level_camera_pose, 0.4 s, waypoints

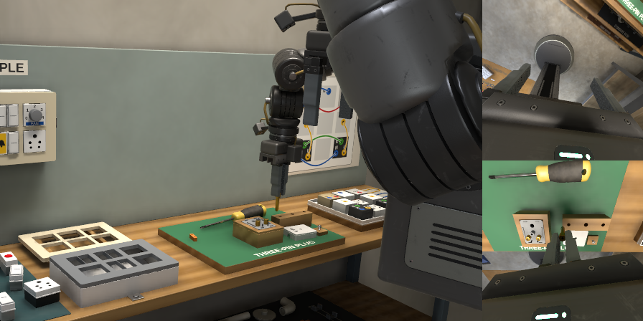R 113 364 1330, 0 100 0, 61 0 79, 11. L 142 117 884, 0 100 0, 56 0 83, 110. Camera 1344, 2 22 98, 100 -7 0
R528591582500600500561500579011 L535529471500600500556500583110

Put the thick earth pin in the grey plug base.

R515593571500600500578500563000
